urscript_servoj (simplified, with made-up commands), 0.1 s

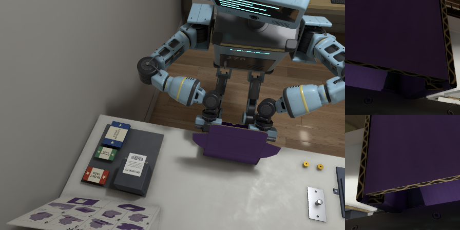R joints 117 36 -98 117 -134 79 -92, 550 -126 843, 58 0 -81, 0 100 0, 14. L joints 142 22 -127 115 -125 61 -71, 550 102 843, 59 1 -81, -2 100 0, 9. Torso joints 348. Base. Camera 1036 -83 1812, -52 -20 -83, -24 97 -7
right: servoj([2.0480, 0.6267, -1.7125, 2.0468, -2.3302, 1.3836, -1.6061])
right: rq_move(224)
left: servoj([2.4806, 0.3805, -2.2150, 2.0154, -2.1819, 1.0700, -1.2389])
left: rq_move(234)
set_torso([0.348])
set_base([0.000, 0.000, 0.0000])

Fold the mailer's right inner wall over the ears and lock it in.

right: servoj([2.0368, 0.6332, -1.7183, 2.0432, -2.3567, 1.3675, -1.6019])
right: rq_move(232)
left: servoj([2.4680, 0.3708, -2.2216, 1.9991, -2.1939, 1.0695, -1.2384])
left: rq_move(240)
